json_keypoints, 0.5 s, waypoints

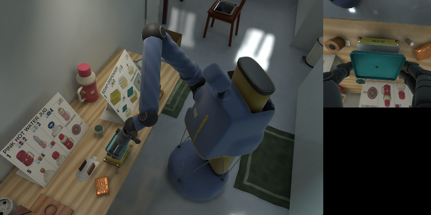R 683 89 116, 28 -24 -93, 62 78 -1, 121, tips 0 -73 176, 15 71 178, -15 70 178. Camera 718 788 1296, -23 -59 -78, -96 28 6
{"arm": {"points": [648.5, 117.0, 227.7, 638.8, 33.3, 116.8, 726.6, 143.7, 115.6], "thumb": [0.0, -73.1, 176.3], "index": [15.2, 70.7, 178.2], "middle": [-15.2, 70.3, 177.7]}}

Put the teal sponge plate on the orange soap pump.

{"arm": {"points": [654.3, 111.7, 246.3, 635.3, 28.2, 133.1, 730.6, 146.2, 131.5], "thumb": [0.0, -78.2, 176.3], "index": [15.2, 75.5, 178.3], "middle": [-15.2, 76.3, 177.7]}}
